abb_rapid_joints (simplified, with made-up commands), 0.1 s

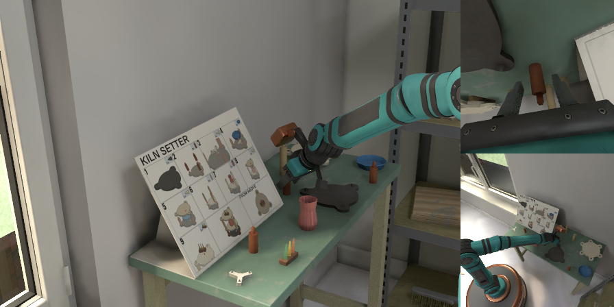R joints -7 4 118 25 19 -33, 774 114 41, 61 21 -76, -33 95 0, 52. Camera -683 848 789, 87 -33 -37, -37 -93 -3
MoveAbsJ [-6.6,4.4,118.1,24.8,19.3,-33.1], v10, fine, tool0;
g_MoveTo 51.6;

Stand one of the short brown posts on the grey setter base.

MoveAbsJ [-6.9,5.7,117.9,26.0,18.1,-34.2], v100, fine, tool0;
